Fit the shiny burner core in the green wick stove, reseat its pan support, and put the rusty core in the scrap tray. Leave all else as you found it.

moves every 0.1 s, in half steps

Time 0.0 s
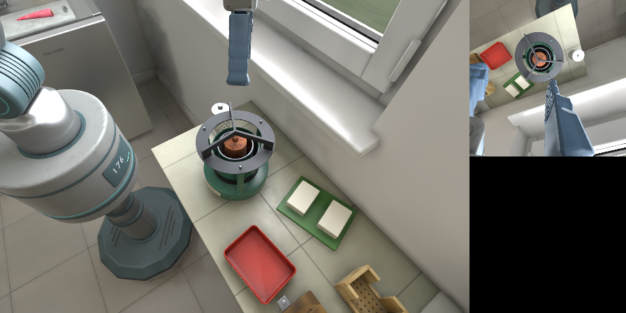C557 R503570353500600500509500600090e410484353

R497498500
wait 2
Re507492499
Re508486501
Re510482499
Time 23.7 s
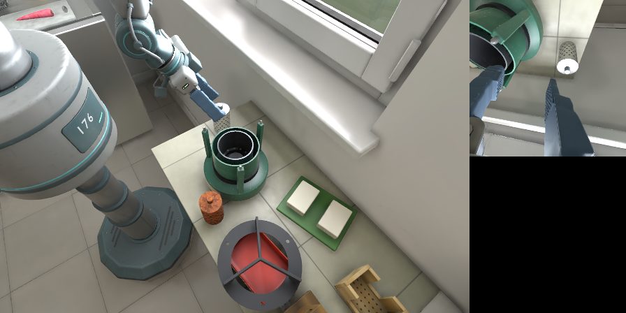C557 R484618378552584517469500595072e452468365

R463552588503488500500
R465550573503490500500
R470542557503492500500
R480528538500494500500
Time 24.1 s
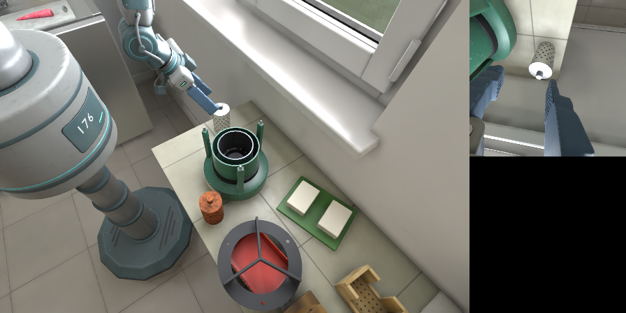C557 R478628393551584521463499593072e456479382

R487518525
R493510514
R494506508500500500500
R497502503
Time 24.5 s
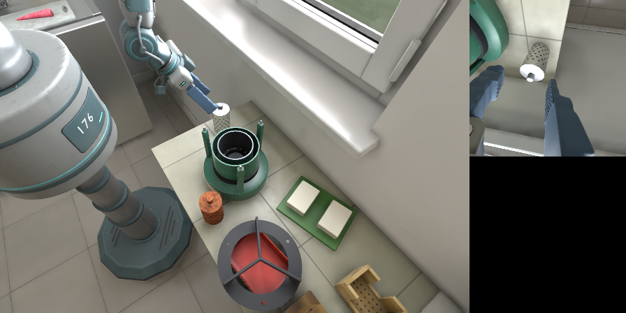C557 R477631396551584520463500593072e456483387

hold
hold
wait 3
R499496496
R498496494
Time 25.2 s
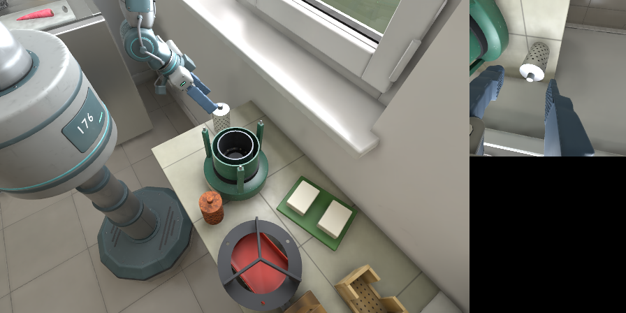C557 R477631396551584521462500593072e456483387

hold
hold
hold
R507504502
R520512504
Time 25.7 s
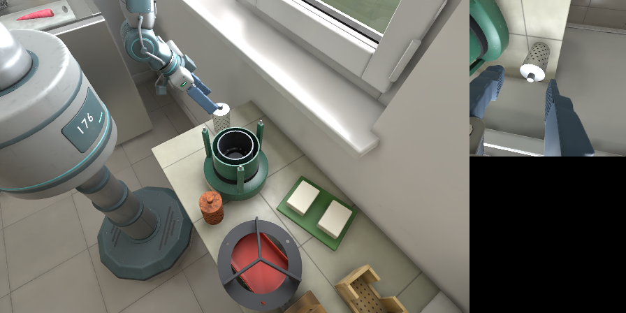C557 R478631396551584521462500593072e456483387

R533524508
R540530510
R538536507
R530534504
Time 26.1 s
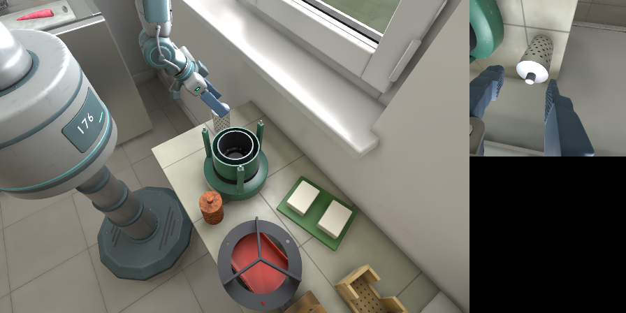C557 R486638398550584520463500593072e459489387

R516530500
R507522499
R502514496
R499508496
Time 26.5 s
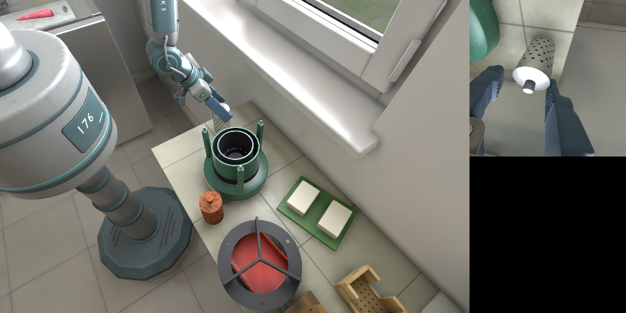C557 R488643397551584521462500593072e462494387

hold
R499498498
hold
R499496498500500500484
hold
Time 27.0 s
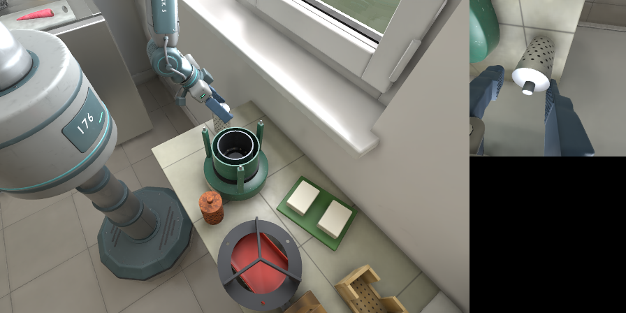C557 R488643397550584520462500593068e462495387

hold
hold
R499498498500500500496
R497498500500500500495
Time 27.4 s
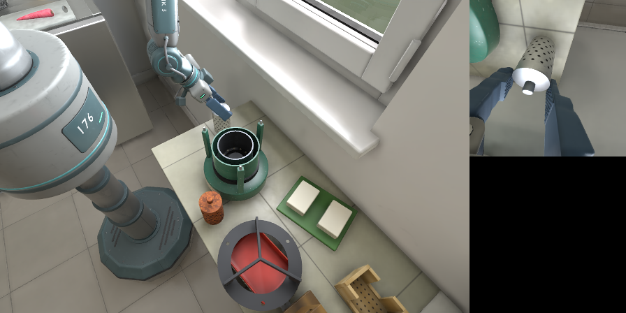C557 R488643397550584520463500593058e462495387

hold
hold
hold
R499484498
R499466498
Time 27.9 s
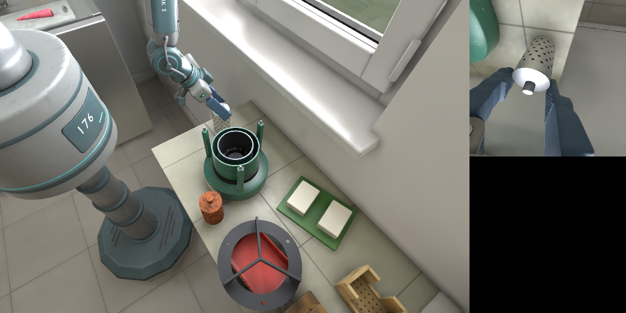C557 R488643398550584520462500593058e462494387

R499436496
R499414493
R501396483500504500500
R506388471500508500500
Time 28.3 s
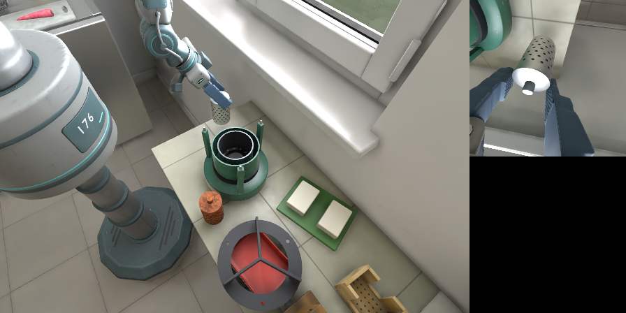C557 R488627396550584520463500593058e455478383

R512388455500512500500
R517394443500514500500
R519406428500518500500
R524418415499522498500
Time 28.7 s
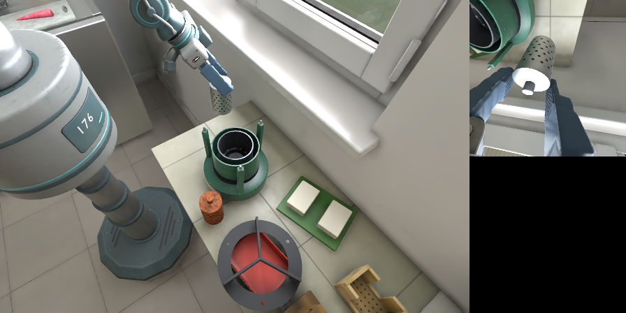C557 R491606386552584516472499596058e442459371

R528438401499526498500
R532458393500528500500
R534484386500528500500
R535508388499528498500
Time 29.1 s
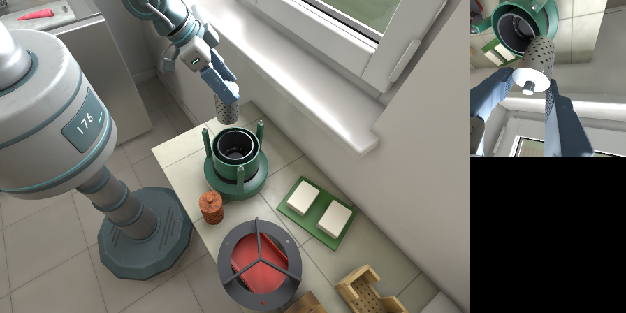C557 R498597365554584506490499600058e436452358

R530540403499524498500
R521566426497518500500
R510580460
R502580487499504498500
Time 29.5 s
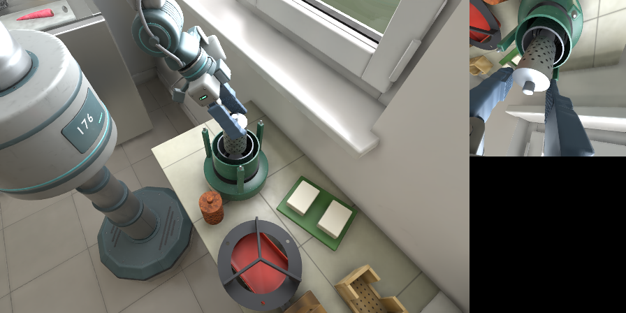C557 R503609349554584499503499600058e447462351

R496562501
R495542504
R496522501
R497512500
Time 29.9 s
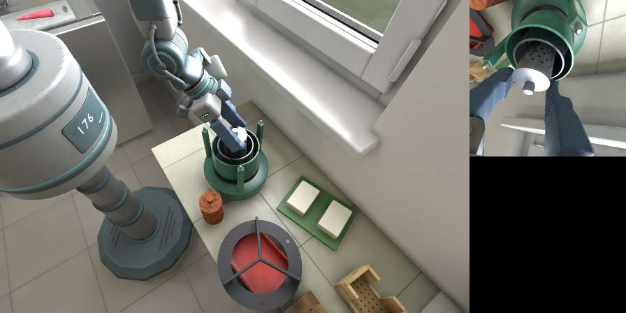C557 R503619349555584499503500600058e455471351

hold
hold
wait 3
R497498503
hold
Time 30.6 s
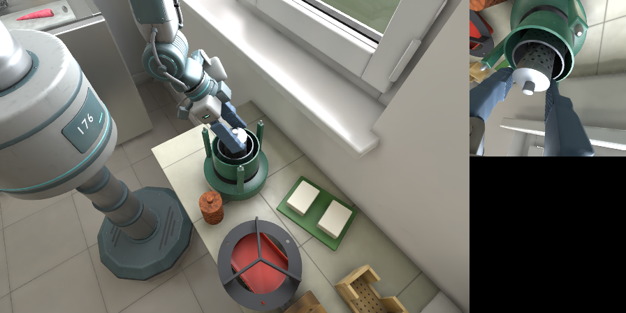C557 R503620350555584499503500600058e456471351

hold
hold
R498504501500498500500
R497512503
R497516503
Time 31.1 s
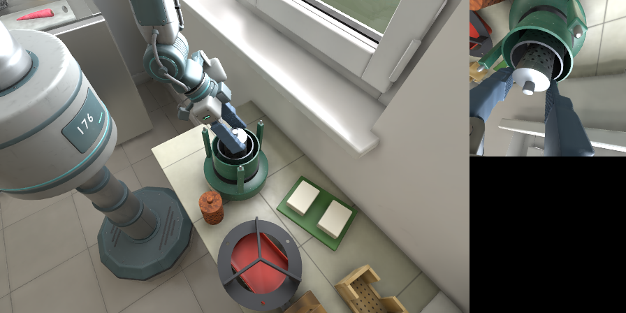C557 R503621350554584499502500600058e457473351

R497516503
R497514503
R497514500
R497510500
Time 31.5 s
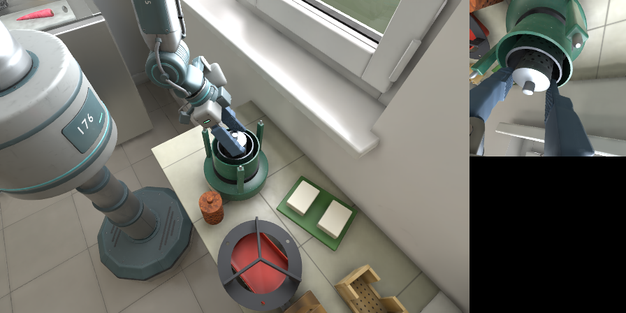C557 R503625350555584499502500600058e459476351

R498506501500500500500
hold
hold
hold
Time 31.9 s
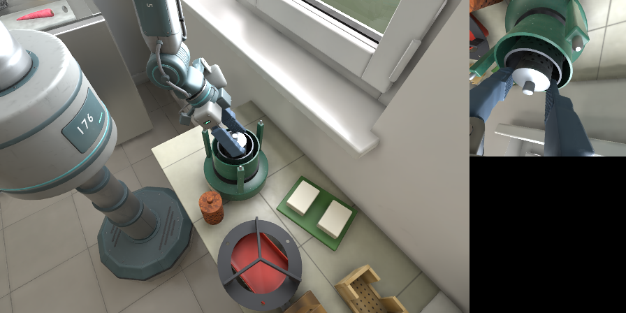C557 R503625350555584498502501600058e459477352

R497502500501500502513
hold
hold
hold
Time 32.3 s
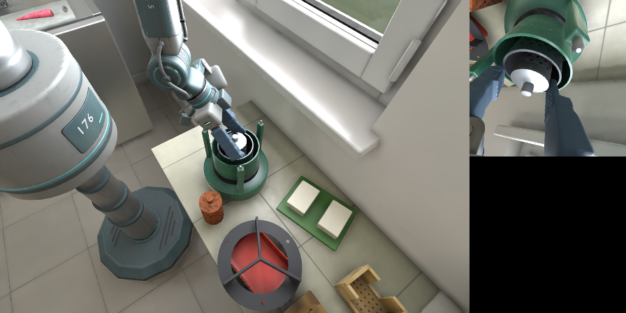C557 R503626350554584499502500600071e460477351

R498490501
R498478504
R499460498
R501442486500504497500
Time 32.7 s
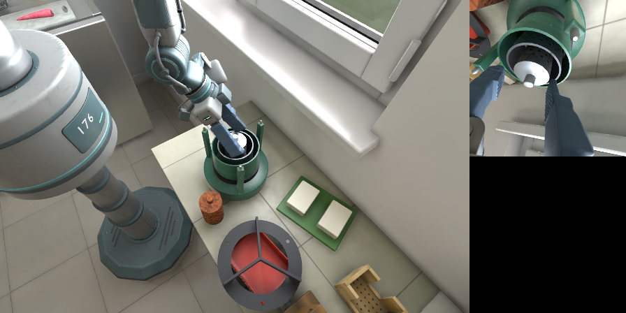C557 R503621350554584499502500600071e457474352

R504434459500510497500
R508438427502516499500
R511452400500520500500
R512468389499524498500
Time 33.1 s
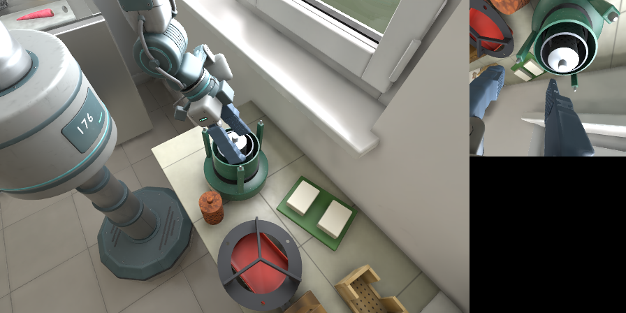C557 R505610335555583493514500599071e449464344

R512486389499524498500
R512504389499524498500
R512520389499524498461
R508536393499522498500
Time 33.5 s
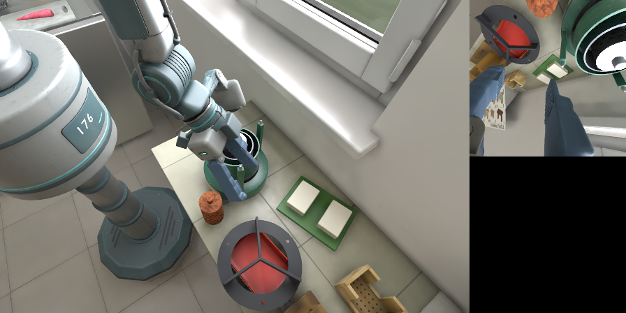C557 R508612312553583484530499595071e448466332

R507544396499520498500
R506550400499520498500
R507552404499518498500
R505556408497516497500
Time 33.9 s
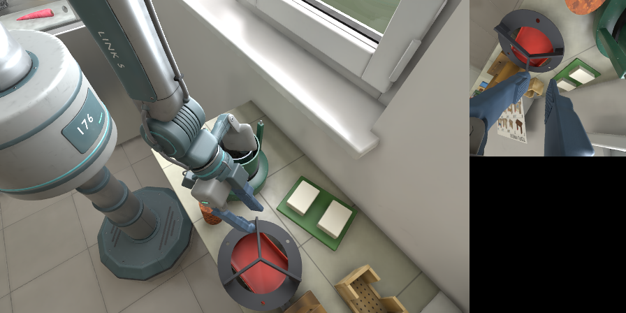C557 R510622292552583477541499591032e452476319

R504558422497514497500
R503558445497510500500
R501548467497506500500
R500536484499504498500
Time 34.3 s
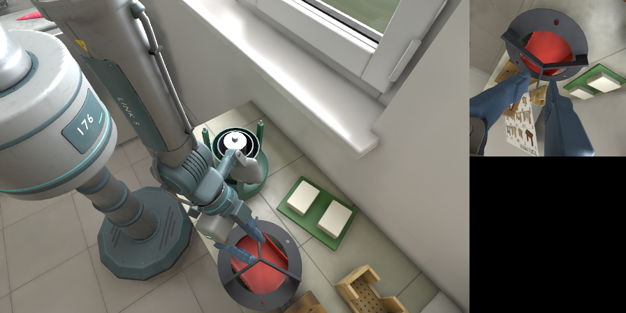C557 R511634281551582473547500588032e455488310

R499522493
R499512496
hold
R497500500
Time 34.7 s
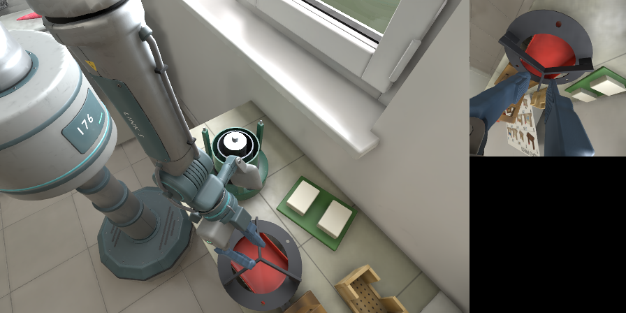C557 R511637280551582473548500588032e456492309

R498498501
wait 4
R498496504
hold
hold
R500496503
hold
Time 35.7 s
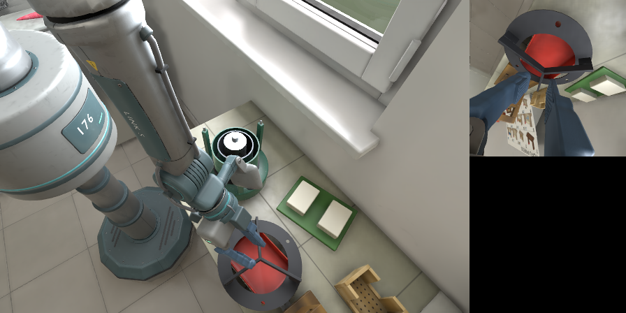C557 R511637280551582473548500588032e457492309

hold
R507504496
R519512489
R536526477
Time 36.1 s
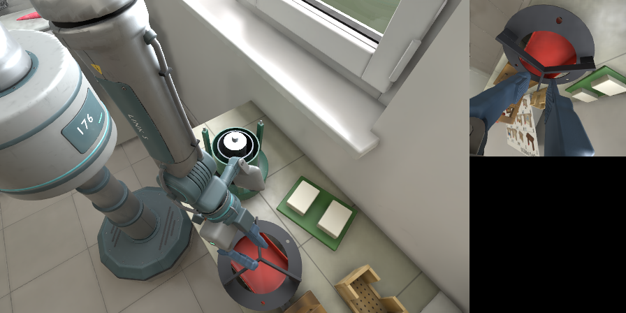C557 R513638279551582473548500588032e457494309

R546534471
R542540472500502500500
R531538478
R517532486
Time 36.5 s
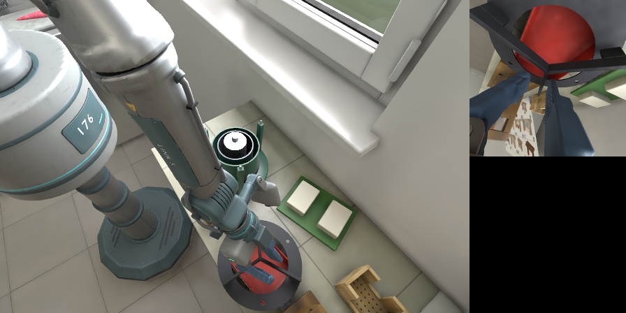C557 R521646273550582473548499587032e460503306

R506526489
R499516493
R496510495
hold
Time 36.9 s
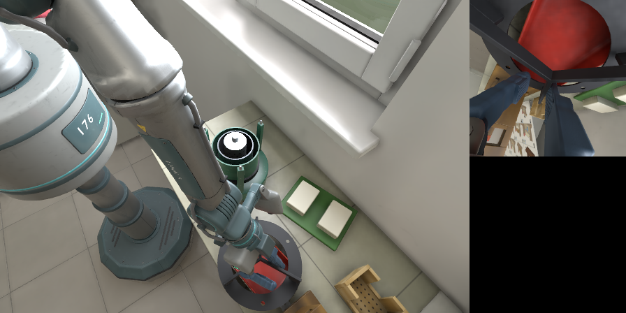C557 R522650271550582473548499587032e461508305

hold
hold
R500498503500500500468
hold
hold
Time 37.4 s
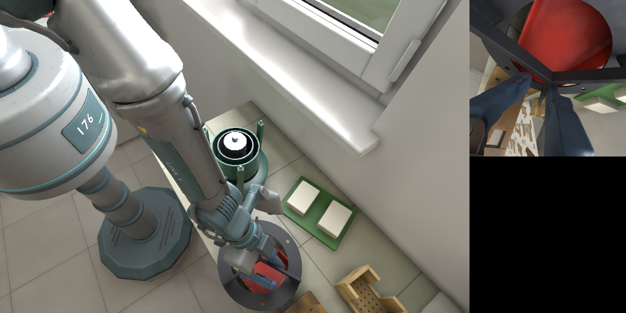C557 R522651271550582473548499587023e461509305

R497496503
hold
hold
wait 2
R498482501
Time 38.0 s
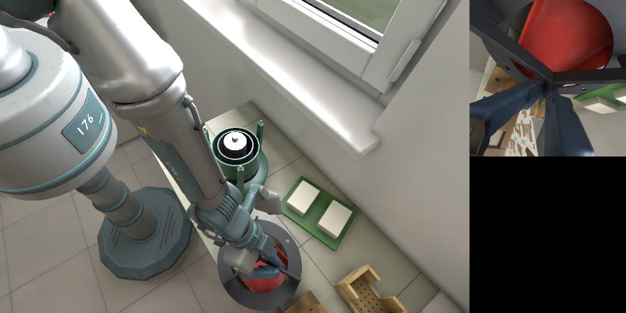C557 R522651271550582473548500588005e461509305

R498464501
R495438504498502501500
R494416508498504501500
R492396518498504501500
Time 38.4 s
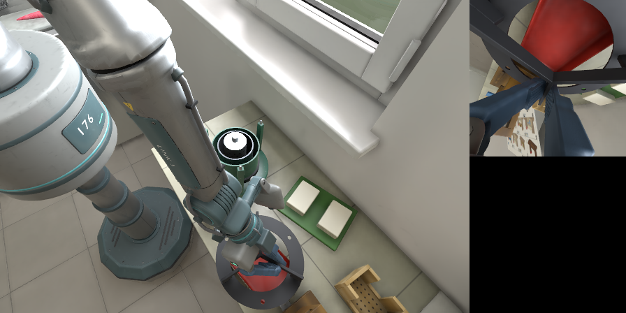C557 R522641272550582471549500587005e459499307

R491388526500506500500
R489386536
R488390547502504499500
R487398561
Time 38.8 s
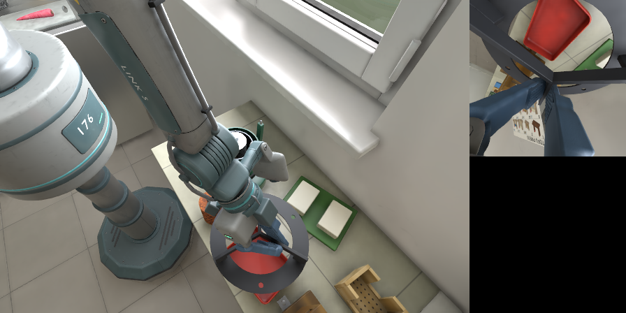C557 R520619278550581470552500585005e452480315

R485408574503498500500
R484422588503496500500
R482436598502494499500
R480456608500492500500
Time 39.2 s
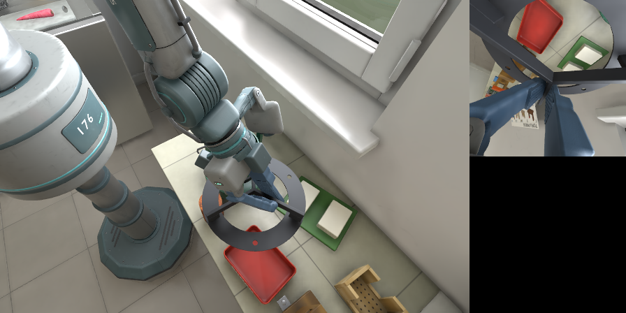C557 R517603295551581472551498586005e446465327

R479472613500490500500
R482488616501490502500
R479502616501490502500
R479516613500490500500
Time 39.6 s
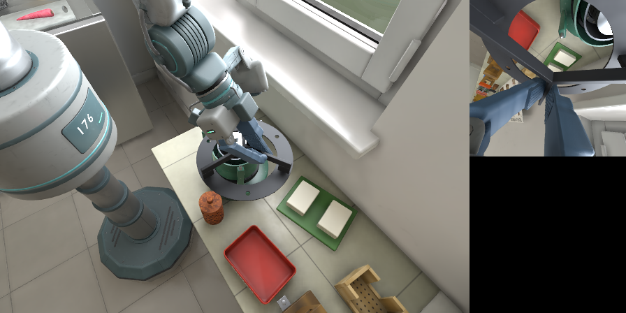C557 R513601317552582475545499589005e444460340

R480526608500488500500
R483532594501490502500
R486530573500492503500
R490528546
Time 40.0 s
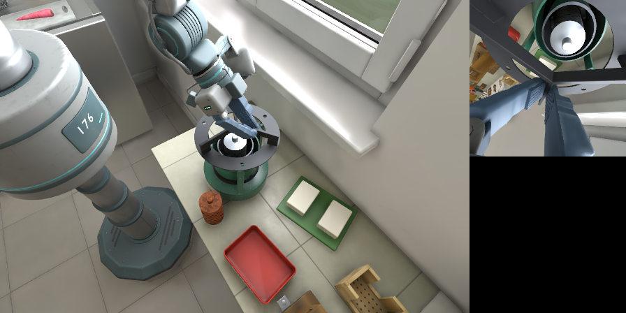C557 R510607336553582478539499592005e449463351

R494522524
R494516508
R496510501
hold
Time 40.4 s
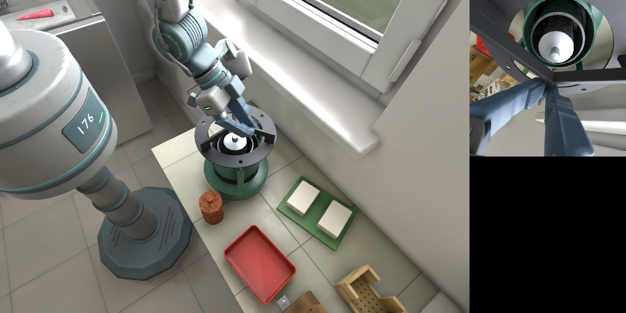C557 R509611340553582478539500592005e452466354

hold
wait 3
R496496498
R497498497
hold
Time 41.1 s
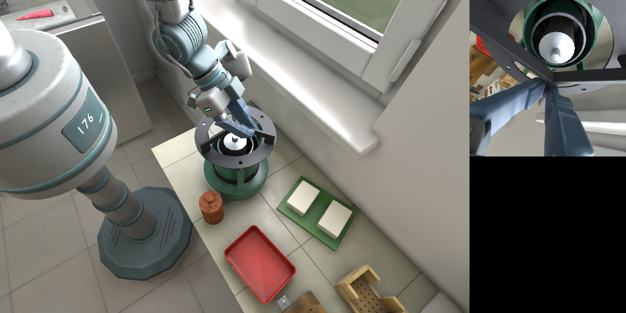C557 R510612339553582478539500592005e452467353

hold
hold
R496504498
R496514498500500503500
R496520498
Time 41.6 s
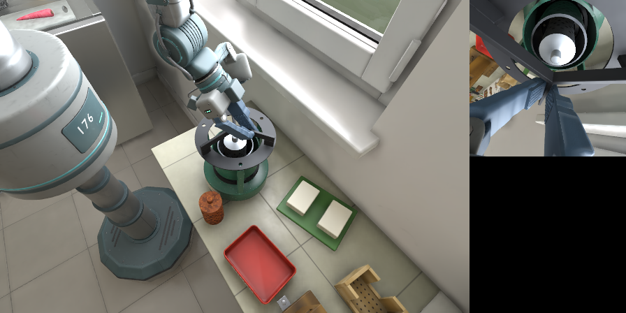C557 R509613339553582478539500592005e453468353

R497520500
R497514500
R497508500
R497502500
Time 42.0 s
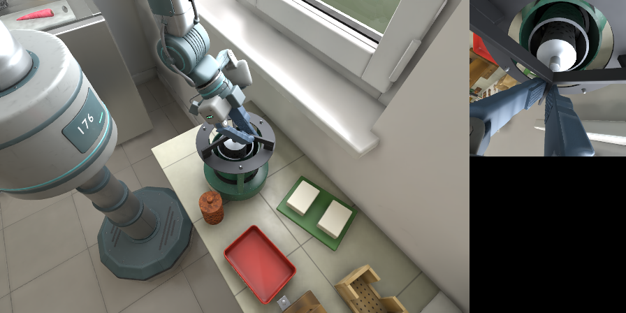C557 R510617339552582478539500592005e455471353

hold
hold
R497500500500500500526
hold
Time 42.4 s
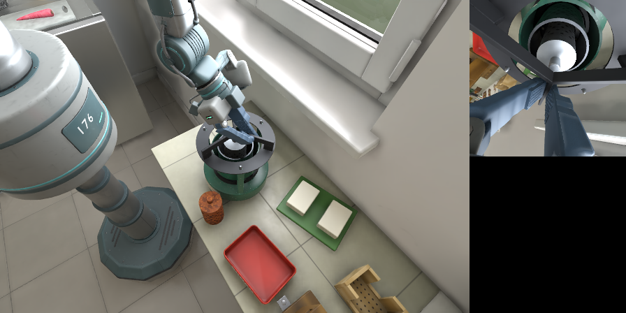C557 R509617339553582478539500592006e456471353

hold
hold
R497496500
R498484501
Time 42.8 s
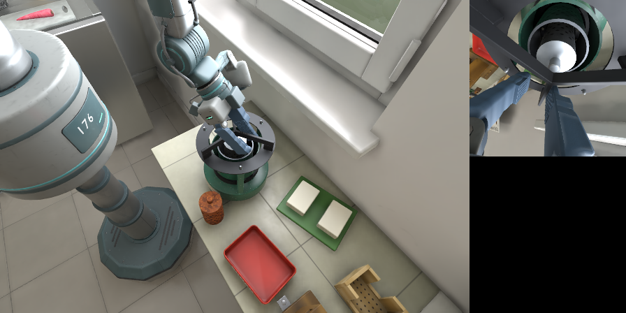C557 R509618339553582478539500592032e456472353

R500468503500498500540
R496442501502494499500
R486426493504488499500
R463428466503484500500
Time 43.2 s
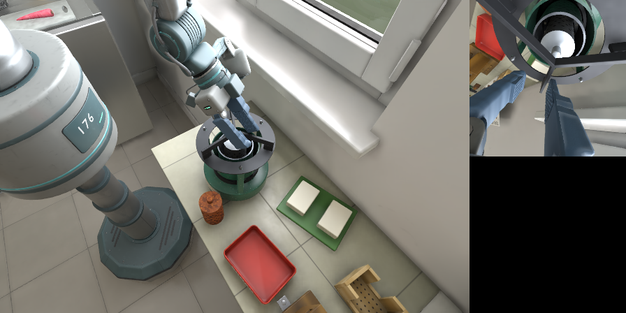C557 R509608339554582481535499594051e449463352

R439446439498482501500
R423480421495484504500
R419510419495486504500
R420538429495486504500
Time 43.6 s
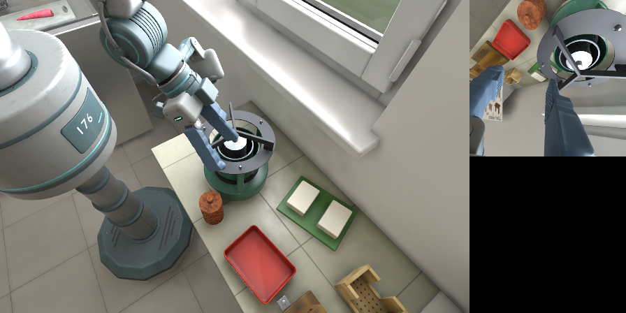C557 R495603325554583486524501597072e440456339

R421556442497482503500
R423574463497478503500
R429584482498474501500
R443582499498472501500
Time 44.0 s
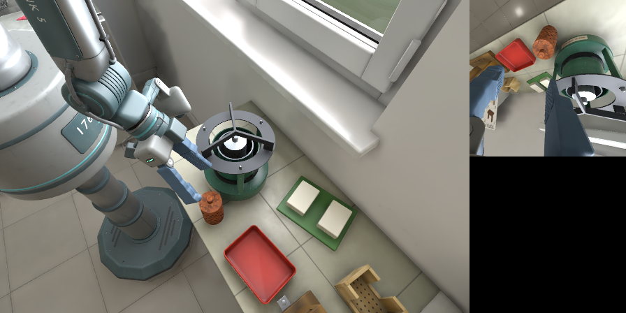C557 R481617316555583493508503600072e446468321

R459572504501474502500
R476552505503480500500
R484536503504486502500
R491520502504492502500
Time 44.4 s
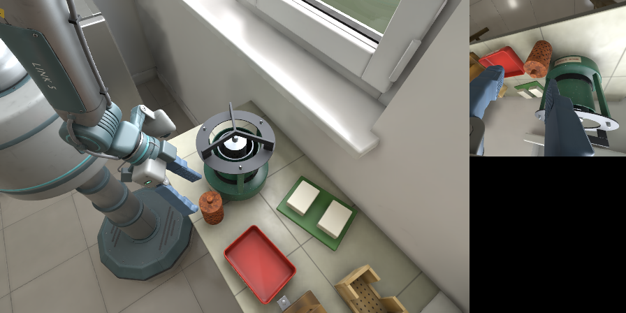C557 R475629317555584502493502600072e450481309

R494510502503494500500
hold
R497500503
R498498501
hold
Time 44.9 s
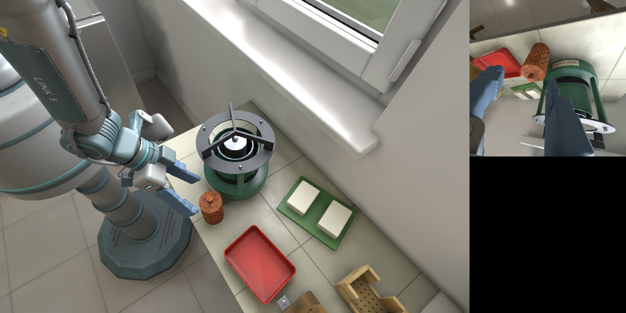C557 R474631317554584505491500600072e450483307

hold
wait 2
R498498504
hold
hold
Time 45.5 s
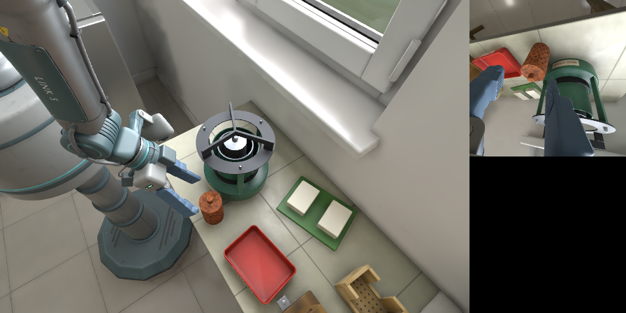C557 R474631317554584505491500600072e450483307

hold
R508504503
R520512504
R535524504
R545532503
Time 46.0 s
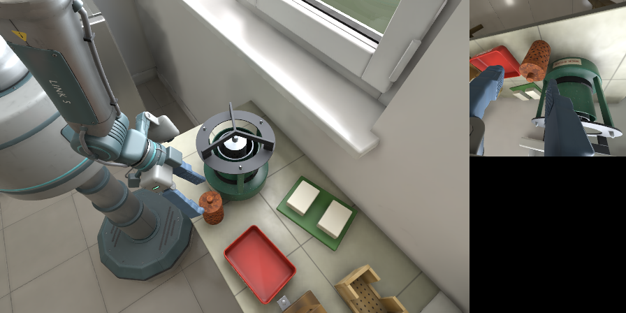C557 R478633317554584505491500600072e453485308

R544538502
R533536501
R517530498
R507522499
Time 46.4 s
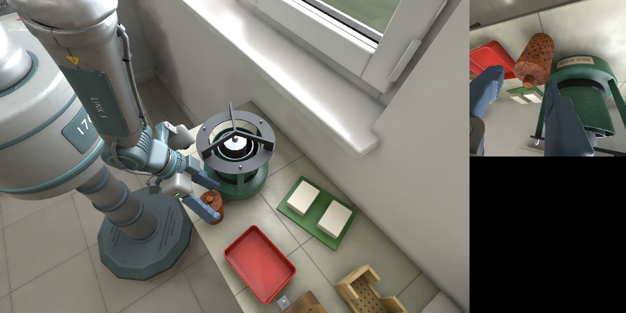C557 R485641317554584505491500600072e457492310

R503514497
R499510498
hold
hold
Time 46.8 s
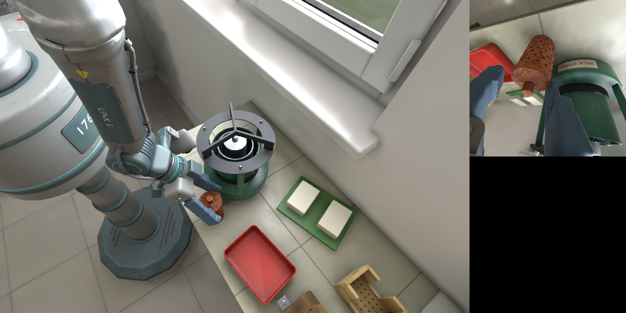C557 R486644316554584505491500600072e458495309

hold
R500498503500500500484
hold
hold
hold
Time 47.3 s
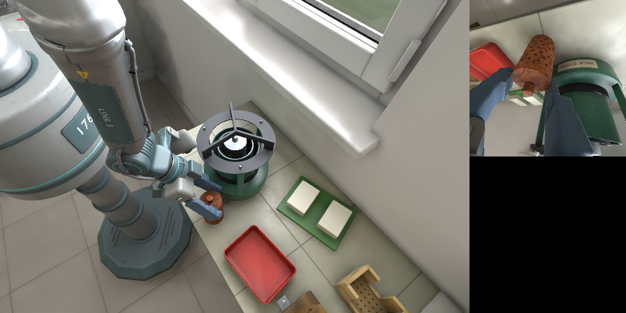C557 R486644316554584505490500600058e458495309

R498498501500500500496
hold
hold
hold
R497484503
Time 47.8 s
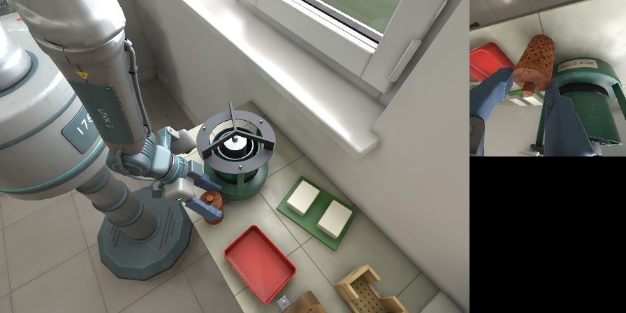C557 R486644316554584506490499600058e458495309

R498468501499502498500
R496442495497508500500
R492424488498514501500
R495406476498522501500
